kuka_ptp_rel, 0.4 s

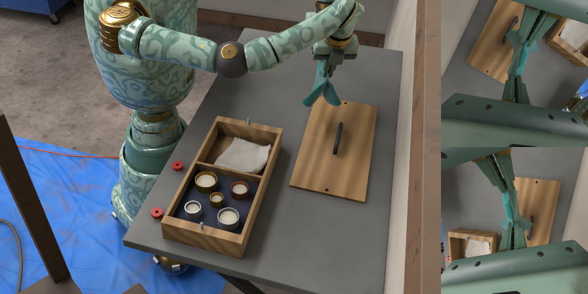R joints 92 9 -59 53 130 -132 -19, 597 -68 213, -9 24 -97, 94 34 -1, 3. L joints 102 13 -82 72 125 -103 21, 572 10 214, 9 -24 -97, -94 -35 0, 4. Torso joints 313. Base. Camera 682 -1200 952, -25 69 -68, 95 33 -1

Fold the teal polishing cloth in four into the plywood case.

R: PTP_REL {A1 0.06, A2 -0.24, A3 -0.01, A4 -0.34, A5 -0.12, A6 0.02, A7 -0.11}
R: GRIP(0.0)
L: PTP_REL {A1 0.02, A2 -0.02, A3 -0.01, A4 -0.26, A5 0.20, A6 -0.16, A7 -0.08}
L: GRIP(0.0)
SET_base({forward 11.1, left -34.8, turn_left -12.06})
